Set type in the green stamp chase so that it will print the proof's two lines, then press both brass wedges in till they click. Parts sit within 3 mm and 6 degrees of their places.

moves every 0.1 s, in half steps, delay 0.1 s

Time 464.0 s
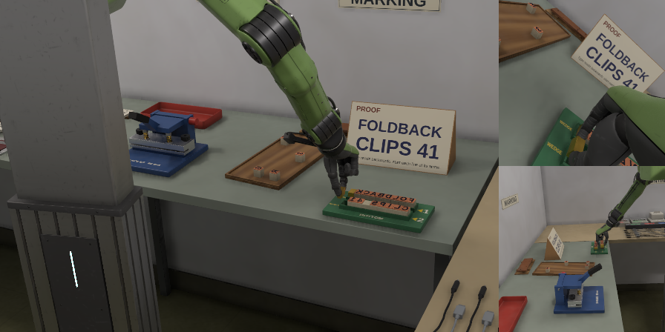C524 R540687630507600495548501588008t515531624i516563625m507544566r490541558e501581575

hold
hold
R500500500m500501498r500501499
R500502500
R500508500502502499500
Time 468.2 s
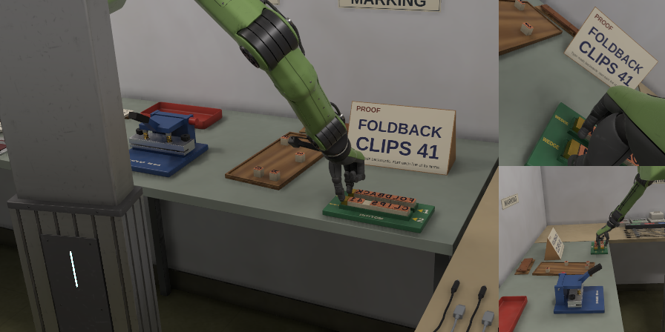C524 R541690629505600498553499585014t515526624i515567626m506543572r490540566e499583576

Rm500500502
Rt500504500i500494500
hold
Rt500504500i501494500
Rt500504500i501494500
Ri501495500
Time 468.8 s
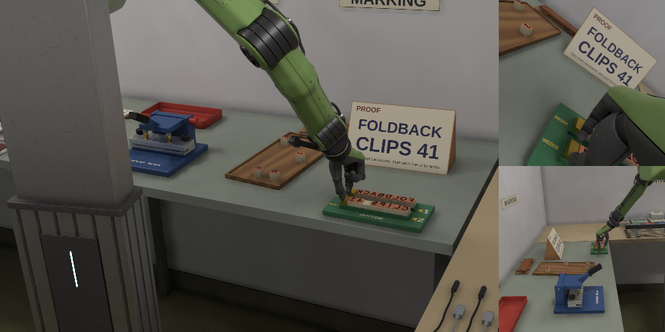C524 R541690629505600498553499585006t515531624i516561626m506543574r490540566e499583576

Rt500504500
Rt500504500
Rt500504500
Rt500503499i500495498
Rt500501500i499500500
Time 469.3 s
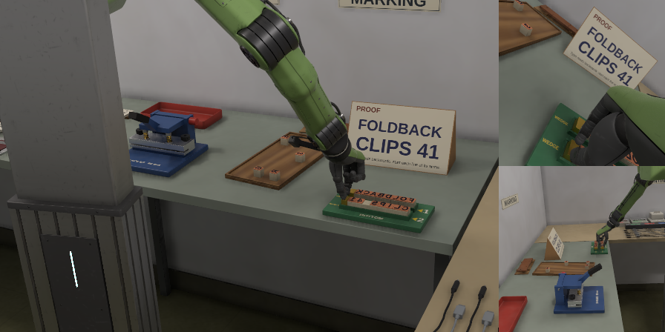C524 R541690629505600498553499585000t515536624i516556626m506543574r490540566e499583576

R500502500i500501500
R500506500500502500500
R500508500
R501508498501500498500
R501510496
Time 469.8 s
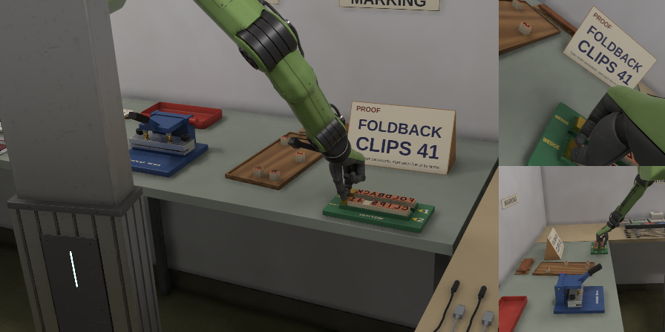C524 R541691629505600499554498584000t515537624i516556625m506543574r490540566e498585576

R499512496t500503499i500498499
R502514494500502500500t501507498i501494498m500500498r500500498
R502518494500502500500t501511496i502490496m500500497r500500497
R502520492t501515495i502487495m500500497r500500497
R499522489498500499500m500500497r500500497
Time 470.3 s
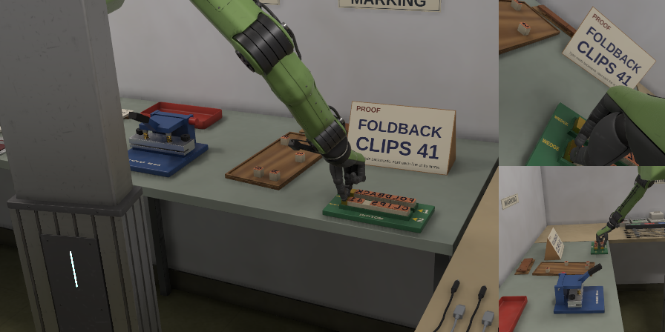C524 R541691630506600500554497584000t515535624i517553624m506543572r490540564e497586577

R501524490t502519493i502488495m500500497r500500497
R502522494500500500500m500500497r500500497
Rt501516494i501492497m500500497r500500497
Rm500500497r500501497
R502522494
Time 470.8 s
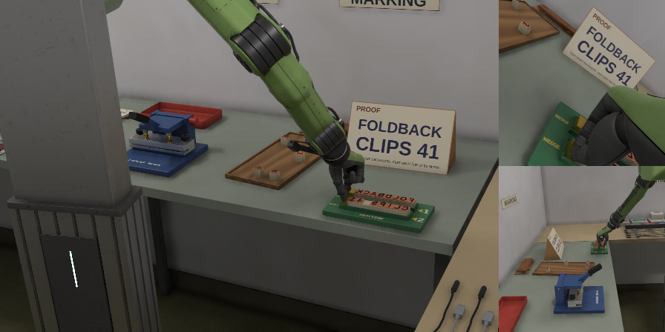C524 R541691629507600500554496584000t515537624i517549622m506544567r490540559e497587577

R502518494t501515495i501494497m500500497r500501498
R501512496498500501500t501514496i501495498r500501499
R501504498t501513496m500501498
R498496499498500501500i501495498r500501499
R498488499499498504500t501510496i501497499r500501500
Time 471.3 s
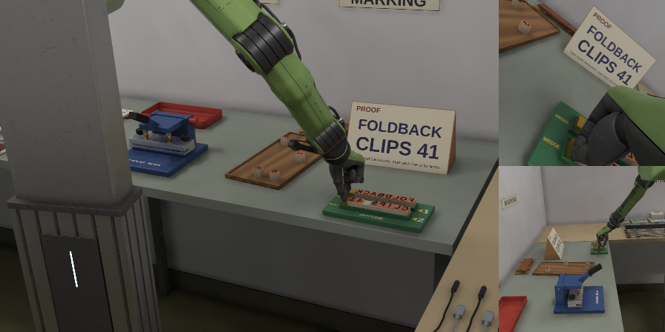C524 R541691629505600499554498584000t515538624i517549623m507544564r490542556e498585576

R499478502499498504500t500501499i499505501m500500503r500499504
R500472500497498503500t500490501i498514502m500497506r500498508
R500470500497498503500t500486501i498516502m500499506r500499507
R500478500497500503500r500499506
Rm500500502
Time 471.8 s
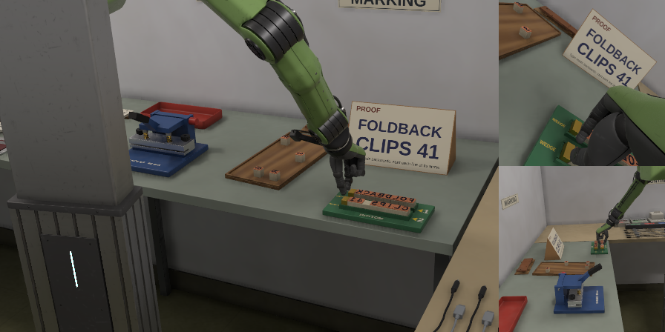C524 R541685629502600497553502585009t515529624i516564625m507543569r490541564e503577575

Rm500500502
Rm500500502
Rm500500502
Rm500500502
Ri500501500m500500502
R498510499501500498500
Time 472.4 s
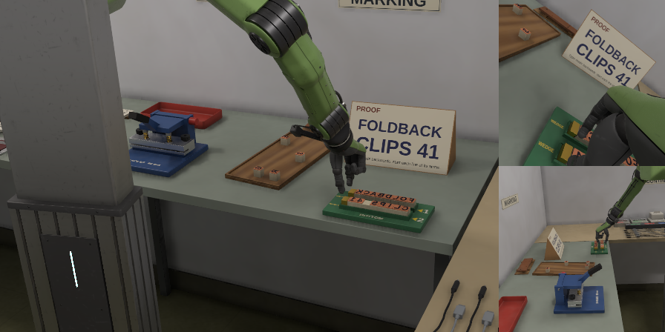C524 R541685629502600496553502585015t515526624i515568625m507543573r490540566e503577575

R498520501503500497500
R498526501503502497500
R498528499503502497500
R498528499501502496500
R498526501501500496500
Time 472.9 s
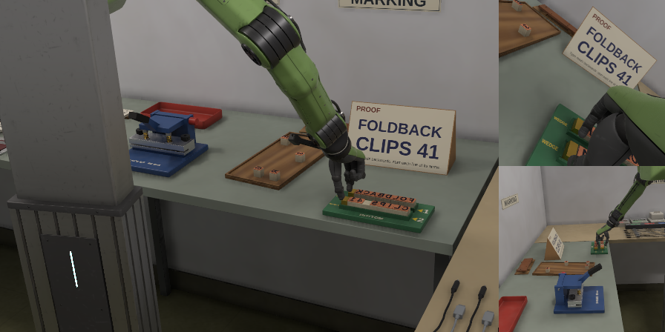C524 R541690629505600498554499584015t515526624i515569625m507543574r490540566e498585576

R498516501
hold
R502500501500500500500
Rt500504500i500496500
R500500500i500495500
